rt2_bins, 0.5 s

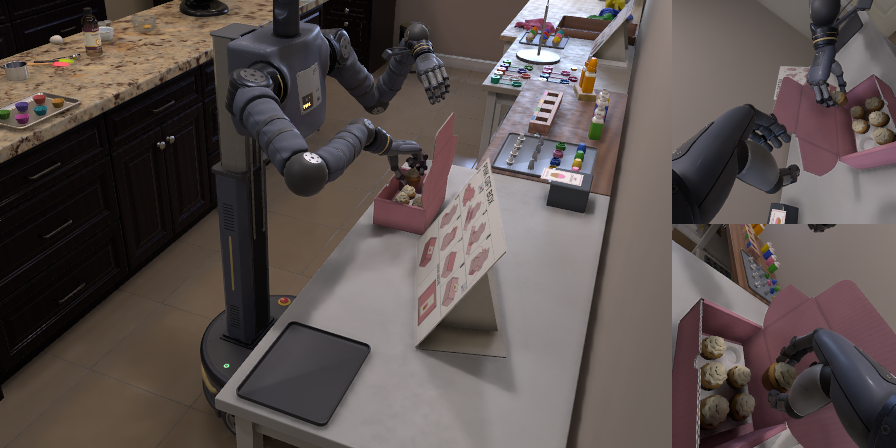R 428 15 139, 37 14 -92, 46 83 31, 36, tips 15 21 124, 24 73 125, 6 72 125, -10 40 62, -22 39 56. L 399 237 277, 47 -20 -86, -32 87 -38, 32, tips 15 -23 124, 21 -70 125, 4 -71 125, -12 -71 121, -28 -73 109. Base. Camera 928 -1557 964, -36 78 -52, 90 43 3

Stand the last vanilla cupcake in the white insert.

0 134 192 101 118 138 100 198 128 128 128 128 128 128 128 128 128 128 128 128 128 128 128 128 128 128 128 128 128 169 128 128 128 128 128 128 128 128 128 128 128 128 128 128 128 128 128 128
